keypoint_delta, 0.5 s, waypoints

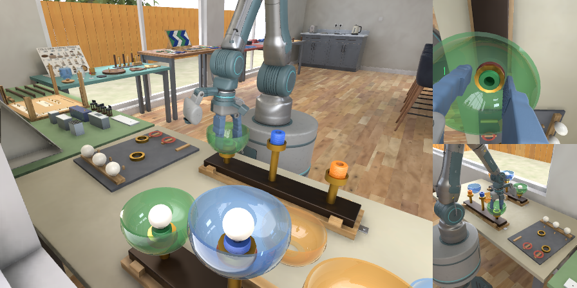R 17 362 739, -6 100 -4, -80 -7 -59, 61. Base. Camera 484, 0 44 90, 100 -1 0

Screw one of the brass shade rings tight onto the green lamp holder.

R522500492434500524595501461 B500500500
